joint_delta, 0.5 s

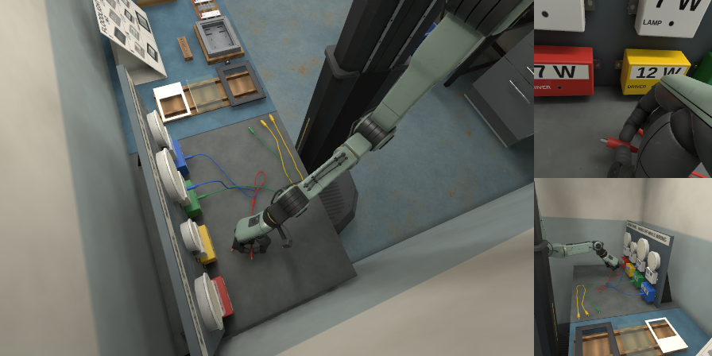R joints 63 1 93 -9 -56 57, 333 -475 46, 43 -4 -90, -30 -95 -10, 0, tips 23 42 128, 25 66 131, 8 55 75, -13 52 67. Torso joints 744. Base. Camera 430 -509 946, -35 15 -92, 24 97 7

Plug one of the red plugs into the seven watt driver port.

R390590428360325914500t502518491i503484490m500499500r500500501 B500500500
